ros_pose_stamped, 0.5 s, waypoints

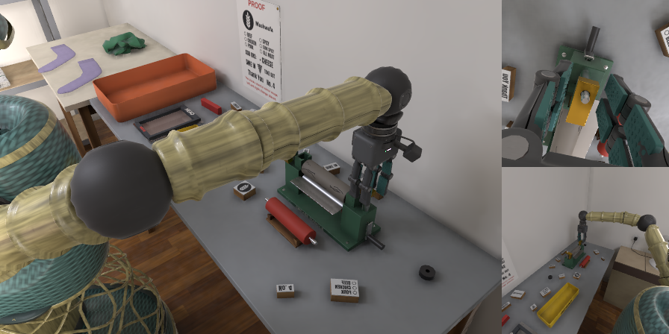R 869 -33 158, -1 1 -100, -78 -62 0, 39. Camera 692 -680 722, -9 79 -61, 100 6 -6
pose: {position: {x: 0.8687, y: -0.0328, z: 0.1583}, orientation: {x: -0.900, y: 0.435, z: 0.006, w: 0.004}}
gripper: {position: 0.0391}

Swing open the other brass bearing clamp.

pose: {position: {x: 0.8685, y: -0.0329, z: 0.1583}, orientation: {x: -0.901, y: 0.434, z: 0.006, w: 0.003}}
gripper: {position: 0.0120}
